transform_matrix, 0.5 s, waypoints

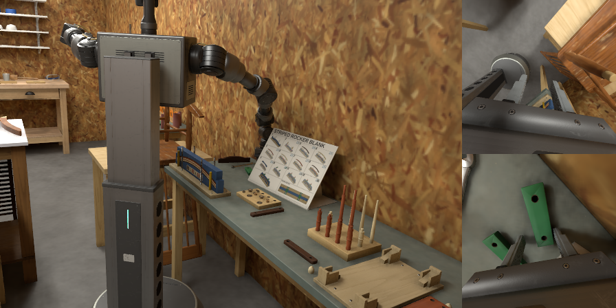R 548 -457 16, 0 0 -100, 5 -100 0, 58. L 447 316 307, 0 0 -100, 95 -32 0, 48. Base. Camera -1503 -619 667, 95 16 -27, 18 -98 5
right matrix: 0.999 0.048 -0.004 0.548 0.048 -0.999 0.003 -0.457 -0.004 -0.003 -1.000 0.016; gripper: 0.058
left matrix: 0.323 0.946 0.000 0.447 0.946 -0.323 0.000 0.316 -0.001 0.000 -1.000 0.307; gripper: 0.048
base: 0.000 0.000 0.000

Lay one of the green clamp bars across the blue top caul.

right matrix: 0.999 0.048 -0.003 0.547 0.048 -0.999 0.002 -0.458 -0.002 -0.002 -1.000 0.016; gripper: 0.018
left matrix: 0.323 0.946 0.000 0.447 0.946 -0.323 0.000 0.316 0.000 0.000 -1.000 0.307
